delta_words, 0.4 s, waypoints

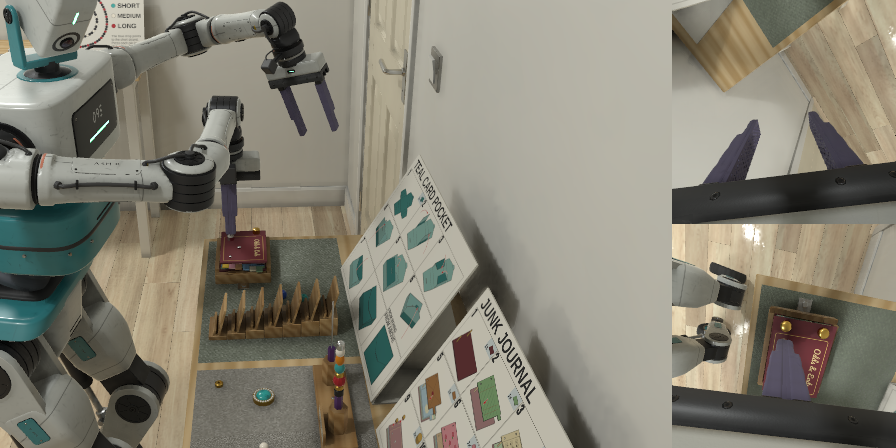R -204 787 1420, 0 100 0, 99 0 14, 0. L -25 636 1627, 34 94 7, -89 30 34, 70. Base. Camera 865, 1 48 88, 100 -2 0

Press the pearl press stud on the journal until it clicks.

R down 12 tipaway 0 L right 0 tipaway 0 B500500500
